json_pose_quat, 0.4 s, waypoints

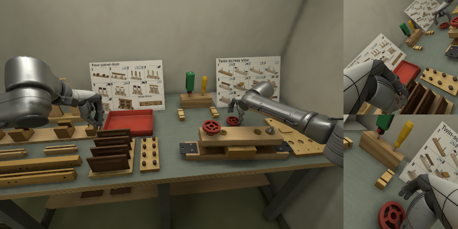R 841 -356 862, 0 0 -100, 99 11 0, 85, tips 10 0 134, 26 101 135, 7 102 135, -10 43 71. L 573 240 1053, 0 0 -100, -94 34 0, 0, tips 18 -45 134, 26 -55 135, 6 -53 135, -11 -45 65. Base. Head -1 37. Camera 143 -2 1414, 79 -2 -61, -2 -100 0
{"right": {"position": [0.841, -0.356, 0.862], "rotation": [0.001, -0.669, -0.743, 0.001], "gripper": 0.085, "thumb": [0.010, 0.000, 0.134], "index": [0.026, 0.101, 0.135], "middle": [0.007, 0.102, 0.135], "ring": [-0.010, 0.043, 0.071]}, "left": {"position": [0.573, 0.240, 1.053], "rotation": [0.000, 0.574, -0.819, -0.001], "gripper": 0.000, "thumb": [0.018, -0.045, 0.134], "index": [0.026, -0.055, 0.135], "middle": [0.006, -0.053, 0.135], "ring": [-0.011, -0.045, 0.065]}, "base": [0.000, 0.000, 0.000], "head": [-0.022, 0.650]}

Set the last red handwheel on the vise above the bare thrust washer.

{"right": {"position": [0.842, -0.358, 0.831], "rotation": [0.000, -0.670, -0.742, -0.001], "thumb": [0.010, 0.001, 0.134]}, "left": {"thumb": [0.018, -0.048, 0.133], "index": [0.025, -0.053, 0.134], "middle": [0.006, -0.053, 0.134]}, "base": [0.000, 0.001, -0.001], "head": [-0.025, 0.650]}
